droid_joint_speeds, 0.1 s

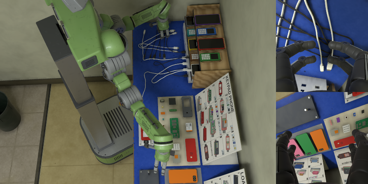R joints 88 -20 82 52 62 -151 -71, 99 -601 1006, 0 0 -100, 70 71 0, 126, tips 18 -74 147, 18 74 147, -18 74 147, -18 -74 147. L joints -3 10 25 60 141 117 40, 540 171 828, -1 0 -100, 23 97 -1, 24, tips 18 20 131, 18 -20 131, -18 -20 131, -18 20 131. Torso joints 787. Base. Camera -124 -968 2527, 17 44 -88, 88 -47 -6

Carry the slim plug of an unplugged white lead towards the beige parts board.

[0.00, 0.00, 0.00, 0.00, 0.00, 0.00, 0.00, 0.00, 0.000, 0.000, 0.000, 0.000, 0.000, 0.000, 0.000, 0.000, 0.000, 0.000, 0.000, 0.000, 0.00, 0.00, 0.00, 0.00, 0.00, 0.00, 0.00, 0.81, 0.000, 0.000, 0.000, 0.000, 0.000, 0.000, 0.000, 0.000, 0.000, 0.000, 0.000, 0.000, 0.000, 0.000, 0.000, 0.00]
